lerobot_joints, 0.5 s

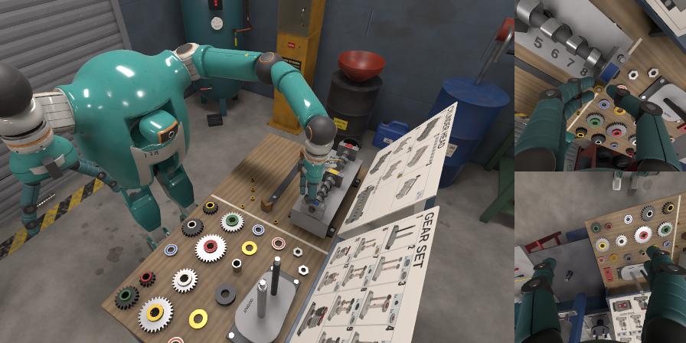R joints 126 85 -84 96 -62 107 131, 418 -319 1204, 0 0 -100, 0 100 0, 126, tips 0 -75 146, 12 74 147, -12 74 147. L joints 107 40 -95 50 -69 83 -17, 622 181 978, -1 -1 -100, 69 -72 0, 16, tips 0 18 145, 12 -16 147, -12 -16 146. Torso joints 471. Base. Camera 901 -342 1629, -49 53 -70, 73 69 1
{"right_j1.pos": 125.5, "right_j2.pos": 85.2, "right_j3.pos": -83.6, "right_j4.pos": 95.8, "right_j5.pos": -62.0, "right_j6.pos": 107.2, "right_j7.pos": 130.7, "right_grip.pos": 100, "right_thumb_x.pos": 0.0, "right_thumb_y.pos": -74.9, "right_thumb_z.pos": 145.6, "right_index_x.pos": 11.5, "right_index_y.pos": 73.6, "right_index_z.pos": 146.7, "right_middle_x.pos": -11.5, "right_middle_y.pos": 73.6, "right_middle_z.pos": 146.7, "left_j1.pos": 106.9, "left_j2.pos": 40.4, "left_j3.pos": -95.2, "left_j4.pos": 50.3, "left_j5.pos": -68.6, "left_j6.pos": 83.1, "left_j7.pos": -16.9, "left_grip.pos": 13, "left_thumb_x.pos": 0.0, "left_thumb_y.pos": 17.5, "left_thumb_z.pos": 145.3, "left_index_x.pos": 11.5, "left_index_y.pos": -16.2, "left_index_z.pos": 146.8, "left_middle_x.pos": -11.5, "left_middle_y.pos": -15.8, "left_middle_z.pos": 146.5, "t1.pos": 470.6, "forward.pos": 0.0, "left.pos": 0.0, "turn_left.pos": 0.0}

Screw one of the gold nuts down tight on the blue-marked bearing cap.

{"right_j1.pos": 125.6, "right_j2.pos": 85.2, "right_j3.pos": -83.6, "right_j4.pos": 95.8, "right_j5.pos": -62.0, "right_j6.pos": 107.3, "right_j7.pos": 130.7, "right_grip.pos": 100, "right_thumb_x.pos": 0.0, "right_thumb_y.pos": -74.9, "right_thumb_z.pos": 145.6, "right_index_x.pos": 11.5, "right_index_y.pos": 73.6, "right_index_z.pos": 146.8, "right_middle_x.pos": -11.5, "right_middle_y.pos": 73.6, "right_middle_z.pos": 146.8, "left_j1.pos": 108.6, "left_j2.pos": 40.8, "left_j3.pos": -99.6, "left_j4.pos": 51.3, "left_j5.pos": -65.3, "left_j6.pos": 81.0, "left_j7.pos": 48.1, "left_grip.pos": 13, "left_thumb_x.pos": 0.0, "left_thumb_y.pos": 18.0, "left_thumb_z.pos": 145.0, "left_index_x.pos": 11.5, "left_index_y.pos": -16.0, "left_index_z.pos": 146.8, "left_middle_x.pos": -11.5, "left_middle_y.pos": -15.3, "left_middle_z.pos": 146.4, "t1.pos": 470.6, "forward.pos": -0.1, "left.pos": 0.1, "turn_left.pos": 0.0}
